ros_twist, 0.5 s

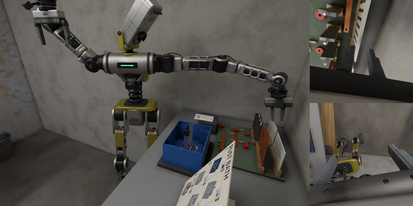R 313 -255 564, 0 0 -100, 0 -100 0, 110. L 199 800 170, 6 16 -98, 31 94 17, 28. Base. Camera 1039 272 601, -91 -12 -39, -12 99 -2

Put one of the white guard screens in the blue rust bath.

right_twist: {linear: {x: 0.000, y: 0.000, z: 0.000}, angular: {x: 0.00, y: 0.00, z: 0.00}}
right_gripper: {position: 0.110}
left_twist: {linear: {x: 0.001, y: -0.003, z: -0.073}, angular: {x: 0.00, y: 0.00, z: -0.02}}
left_gripper: {position: 0.028}
cmd_vel: {linear: {x: 0.000, y: 0.000}, angular: {z: 0.000}}
